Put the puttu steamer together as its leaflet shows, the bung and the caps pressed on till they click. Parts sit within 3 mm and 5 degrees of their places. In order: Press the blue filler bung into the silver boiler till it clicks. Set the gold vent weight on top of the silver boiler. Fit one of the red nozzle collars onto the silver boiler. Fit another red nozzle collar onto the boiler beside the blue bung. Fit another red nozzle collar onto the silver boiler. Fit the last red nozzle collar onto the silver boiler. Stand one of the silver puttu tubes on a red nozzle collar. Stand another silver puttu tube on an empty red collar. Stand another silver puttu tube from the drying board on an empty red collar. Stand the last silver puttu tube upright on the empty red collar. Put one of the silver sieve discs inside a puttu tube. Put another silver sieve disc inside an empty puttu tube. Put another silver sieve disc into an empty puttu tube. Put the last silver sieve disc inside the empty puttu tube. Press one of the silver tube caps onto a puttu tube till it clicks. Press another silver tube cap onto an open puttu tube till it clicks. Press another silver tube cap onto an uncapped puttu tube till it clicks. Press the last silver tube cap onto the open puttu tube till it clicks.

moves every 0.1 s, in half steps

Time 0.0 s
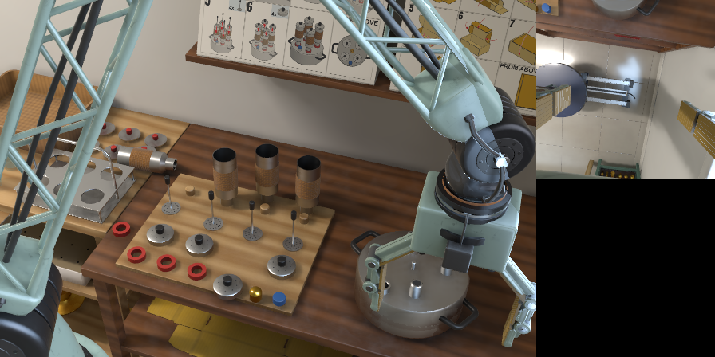C540 R561701405500600500594500466176e476534399

hold
R500506500
R500518500e500518500
R500536500e500536500
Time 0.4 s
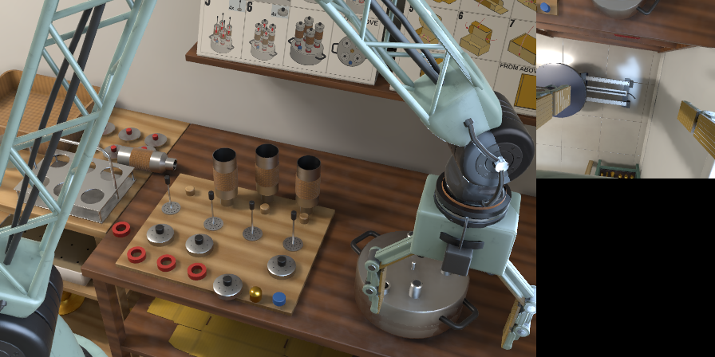C540 R561703405500600500594500465176e477535399

R500548500e502546501
R500552500e504546500
R500548500e503544499
R500544500e500542500
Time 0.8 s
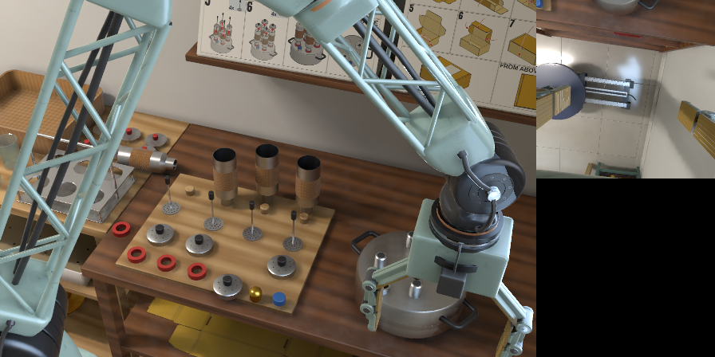C540 R561713405500600500594500465176e478545399

R500540500e497540501
R500538500e496540500
R500528500e489536498
hold
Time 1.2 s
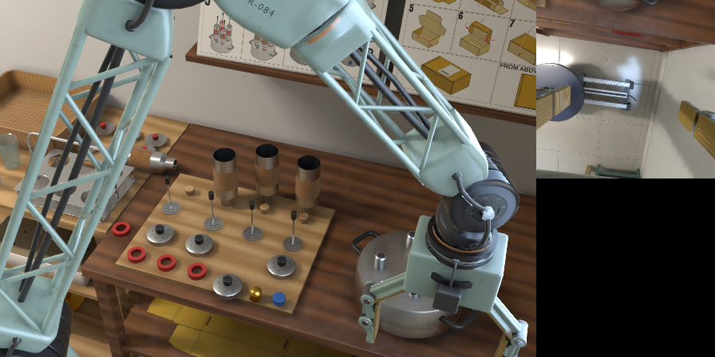C540 R561721405500600500594500465176e477554399

hold
hold
hold
hold
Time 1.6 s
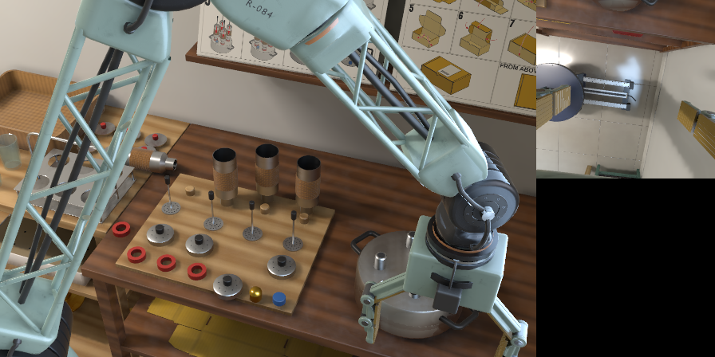C540 R561721405500600500594500465176e476554399

R490508513500504500460
R478516529500510500460
R459526555500518500460
R444534572500524500460
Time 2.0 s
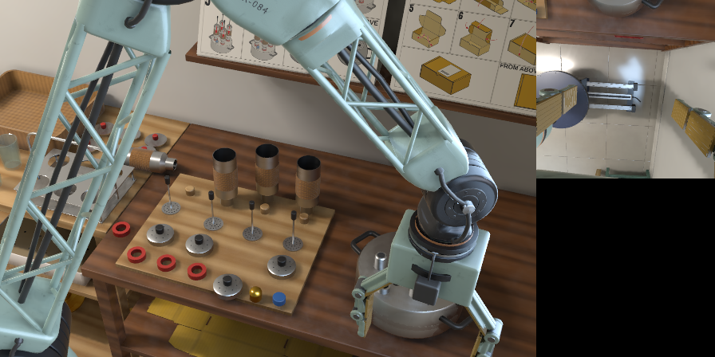C540 R555725413500600500590500457153e476554401

R435542585500528500460
R434542586502530501460
R434542586502530501460
R434542586503530502460
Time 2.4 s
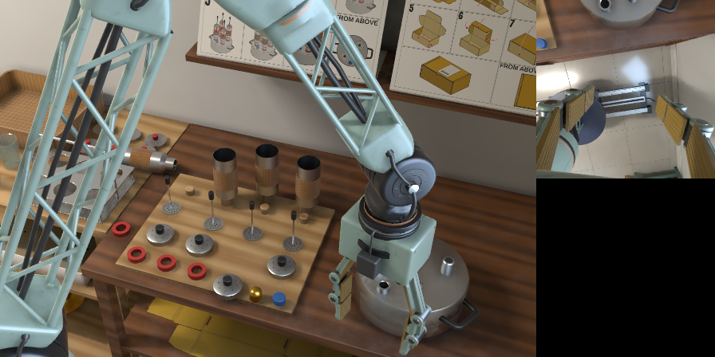C540 R541734431501600498578498438104e474554411

R433544588503530502460
R434542586503530502460
R433542588503530502467
R433542588506530501500
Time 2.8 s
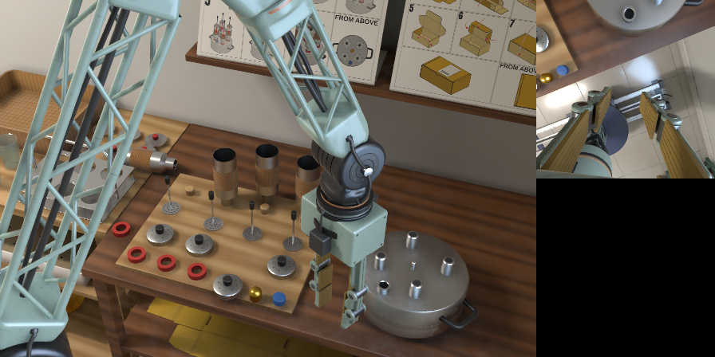C540 R529742446501600497565498424054e473556423

R434544589506530501500
R434544586505530503500
R435546587505532503500
R435546585505532503500
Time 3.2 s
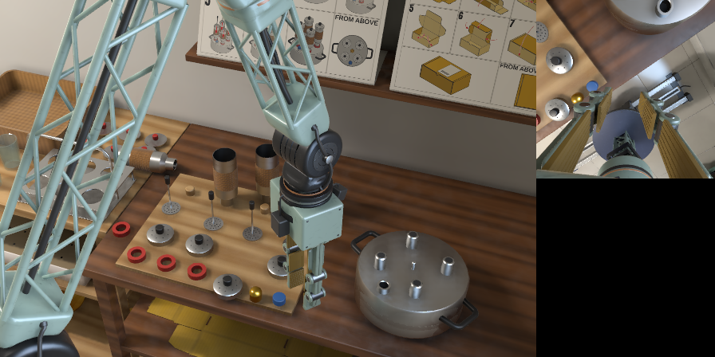C540 R513752467501600498543498410050e473560438

R440550579505528503500
R449552568505524503500
R465548544505514503500
R480538526
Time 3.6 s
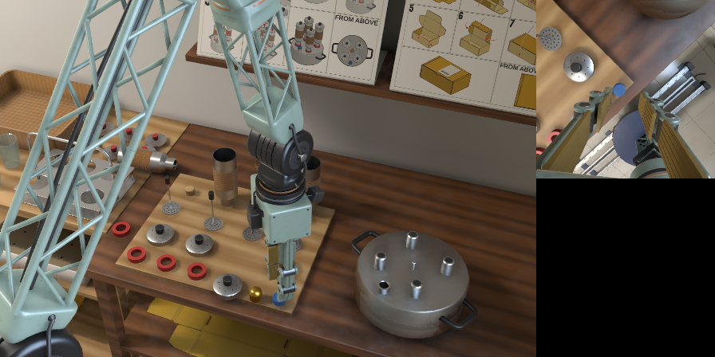C540 R504763479501600498530498405050e474566453

R492522509
R498508503
R501500498502500501500
hold
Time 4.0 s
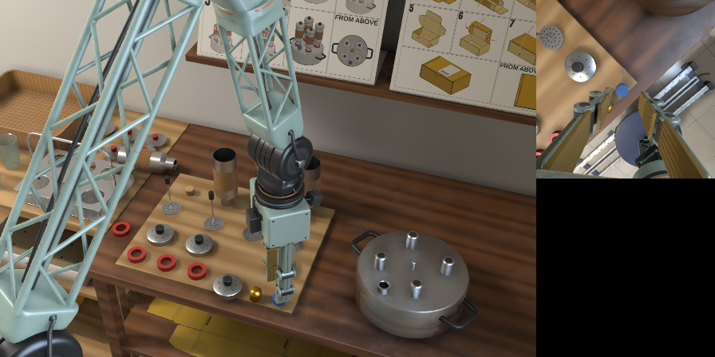C540 R503764479500600500530500405050e476568455

hold
R500512507
R500526512
R500540512
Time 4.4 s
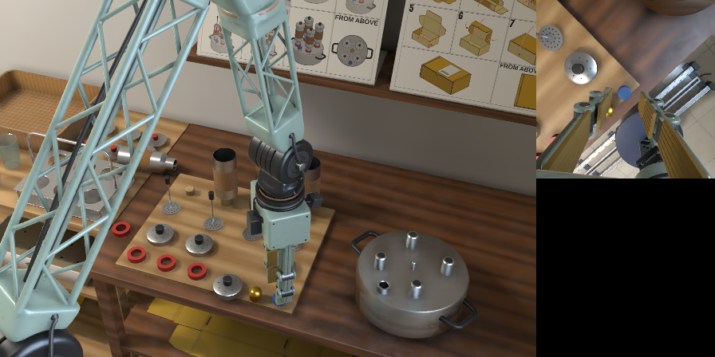C540 R503767481500600500530500405050e478570457

R500544507
R501538503
R500526500
hold
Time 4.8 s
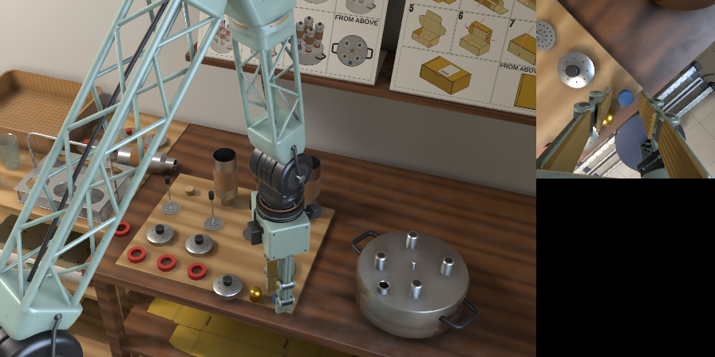C540 R503775481500600500530500405050e483575463

hold
R500500500
R500500500500500500464
hold
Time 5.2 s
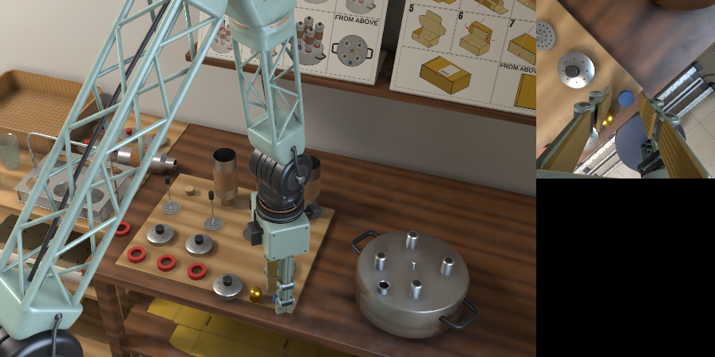C540 R503775482500600500530500405049e484576463

R500500500
hold
hold
hold
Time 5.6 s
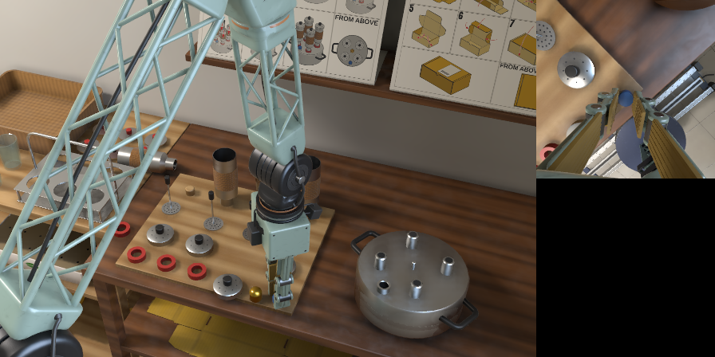C540 R503775482500600500530500405025e484576463

hold
hold
R500484500
R500466500
R505448499
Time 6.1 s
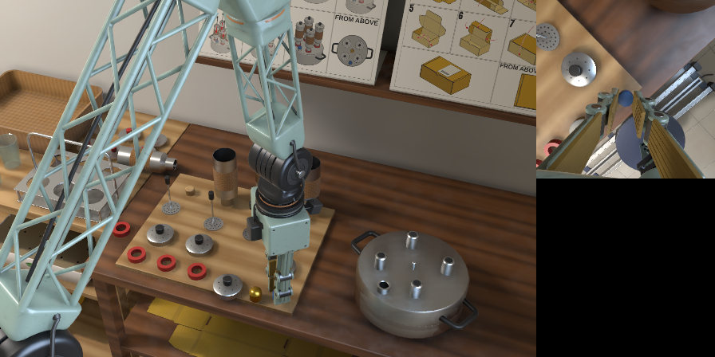C540 R503770482500600500530500405025e481573461

R515442497
R529446494500494500500
R543456493500486500500
R556466491499474502500
